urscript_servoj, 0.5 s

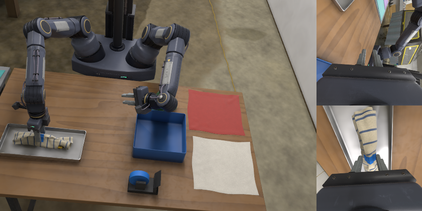R joints 10 57 17 53 -37 68 -74, 662 -251 52, 11 0 -99, -99 8 -10, 40. L joints 3 50 0 61 -148 -99 -48, 516 94 180, -43 -76 -48, -48 -26 84, 20. Torso joints 414. Base. Camera 1541 139 1248, -68 7 -73, -3 99 12
servoj([0.1689, 1.0013, 0.3031, 0.9237, -0.6489, 1.1906, -1.2901]) # right
rq_move(161) # right
servoj([0.0566, 0.8773, 0.0057, 1.0719, -2.5814, -1.7321, -0.8291]) # left
rq_move(208) # left
set_torso([0.414])
set_base([0.000, 0.000, 0.0000])

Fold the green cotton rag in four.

servoj([0.1682, 0.9835, 0.3363, 0.9127, -0.6668, 1.2320, -1.2827]) # right
rq_move(140) # right
servoj([0.0570, 0.8780, 0.0056, 1.0728, -2.5817, -1.7309, -0.8304]) # left
set_base([0.000, 0.000, 0.0006])
